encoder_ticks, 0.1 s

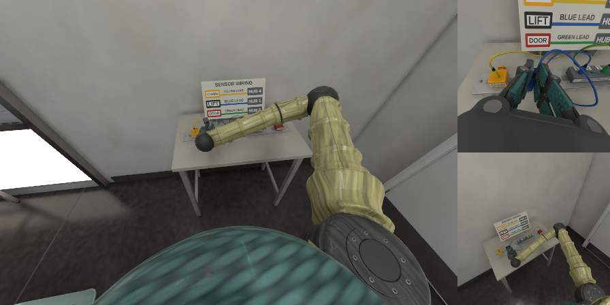R joints 92 47 68 121 16 91 125, 794 -234 116, 84 -37 -41, -49 -84 -23, 12. Torso joints 621. Base. Camera 122 -35 668, 61 -29 -74, -43 -90 0
3098,2579,2816,3421,2230,3078,3472,12,621,0,0,2048

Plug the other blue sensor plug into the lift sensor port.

3097,2576,2766,3403,2109,3070,3458,0,621,0,0,2048
